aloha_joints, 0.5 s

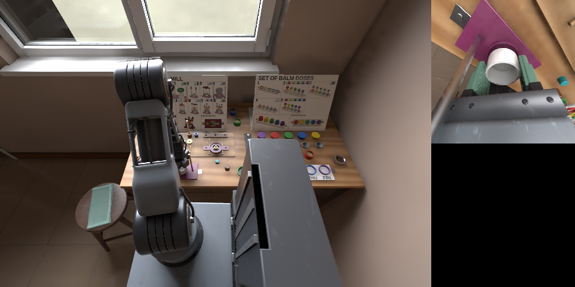R joints 80 42 130 -1 8 -46, 112 -314 784, 0 0 -100, -55 -83 0, 51. Torso joints 529. Base. Head -89 54. Camera -59 94 1547, 1 -58 -81, -100 -2 0
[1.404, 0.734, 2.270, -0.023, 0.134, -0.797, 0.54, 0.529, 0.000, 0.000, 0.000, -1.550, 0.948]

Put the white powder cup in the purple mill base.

[1.405, 0.772, 2.255, -0.027, 0.112, -0.792, 0.43, 0.529, 0.000, 0.000, 0.001, -1.549, 0.948]
